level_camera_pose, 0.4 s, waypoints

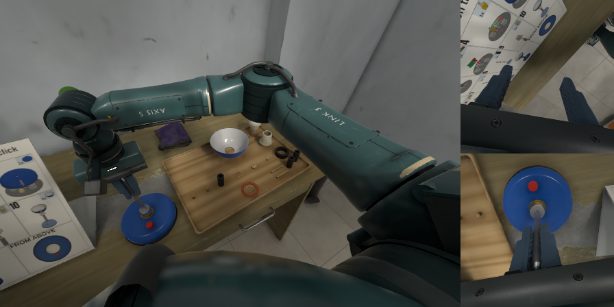R -232 358 231, 0 100 0, -84 0 -54, 10. L -465 202 111, -1 100 1, 80 1 -60, 64. Base. Head -22 45. Camera 502, 0 71 71, 100 0 0
R442589308500600500416500446010 L384550278499600501580501440064 B500500500 E500500

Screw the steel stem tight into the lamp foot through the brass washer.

R442589308499600501405499532001 L384550278499600501580501440063
